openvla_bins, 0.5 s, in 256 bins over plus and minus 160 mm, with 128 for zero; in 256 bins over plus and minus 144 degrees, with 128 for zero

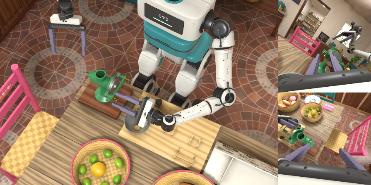R -317 -186 1695, -1 86 51, -99 -8 11, 128. L -101 31 1703, -89 -40 23, 33 -90 -30, 40. Base. Camera 1664, -1 -49 -87

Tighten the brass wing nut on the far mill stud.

128 128 128 128 128 128 255 128 120 115 126 131 127 80 128 128 128
